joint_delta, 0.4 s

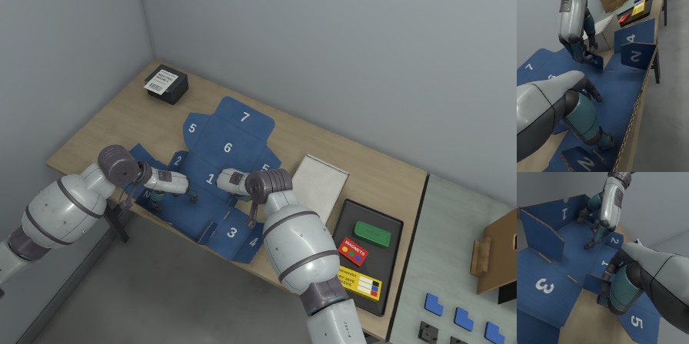R joints 67 31 -68 84 74 -49 -49, 748 -7 68, 29 -1 -96, 7 100 1, 0, tips 24 46 132, 28 65 135, 9 55 84. L joints 28 22 -16 100 44 -74 -27, 650 151 22, 1 -1 -100, -68 73 -1, 57, tips 21 -3 152, 23 -107 154, 8 -54 91. Torso joints 544. Base. Camera 284 -232 987, 52 18 -84, 45 -89 8

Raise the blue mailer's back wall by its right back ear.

R461533488586375559558500t503516490i503482487m500500496 L495497502487497521490485t500495501i498500500m500500500 T498 B500500500
